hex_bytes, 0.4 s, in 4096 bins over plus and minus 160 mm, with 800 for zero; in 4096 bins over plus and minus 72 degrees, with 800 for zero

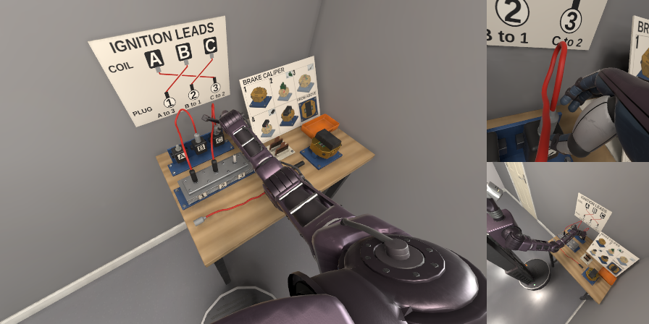R -97 524 601, -41 88 23, 22 -15 96, 38, tips 12 14 104, 20 65 105, 5 65 105, -8 34 53, -18 34 47. Base. Head -23 51. Camera 675, 0 78 62, 100 0 0

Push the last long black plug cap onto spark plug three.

65880945A8387FD6958CB8118278007FE7F08018027F38018017FF80D8017F7822800800800800800
